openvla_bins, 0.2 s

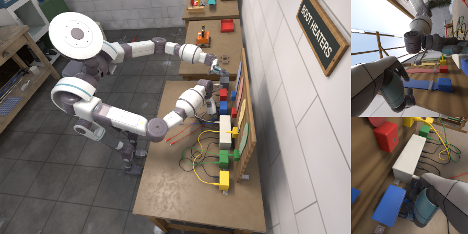R 297 -37 1397, 43 24 87, -9 97 -22, 0, tips 25 44 133, 27 69 136, 9 56 79. L 353 -286 1295, 72 53 -45, 60 -17 78, 11, tips 24 -36 133, 26 -80 136, 9 -54 93. Base. Camera 1127, -11 -62 -78

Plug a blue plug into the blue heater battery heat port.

130 128 128 128 128 128 0 126 128 128 128 128 128 128 128 128 128 128 128 128 128 128 24 128 128 128 128 128 128 128 128 128 128 128 128
